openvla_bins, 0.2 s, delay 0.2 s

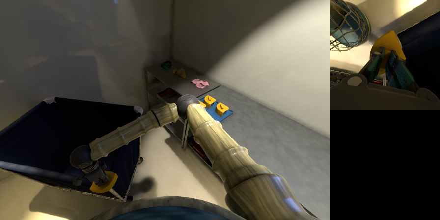R -325 357 675, 0 74 67, -58 -55 61, 15. Base. Head -5 42. Camera 766, 0 -74 -67

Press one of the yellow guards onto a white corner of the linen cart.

128 128 128 128 128 128 96 128 128 128 128 128
